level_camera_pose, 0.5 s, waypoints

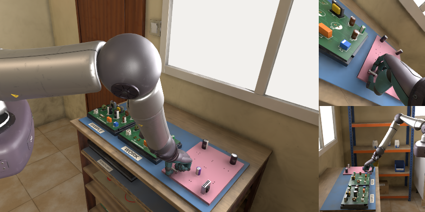R 92 590 619, 0 100 0, 70 0 72, 7, tips 18 31 106, 18 63 107, 6 43 74, -10 40 66, -22 39 60. Camera 1407, 3 45 89, 100 -6 0
R523647405500600500570500572007t500500500i500500500m500500500r500500500l500500500

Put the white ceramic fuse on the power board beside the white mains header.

R523648405500600500570500572000t500505500i501492501m499500499r500499500l501500500
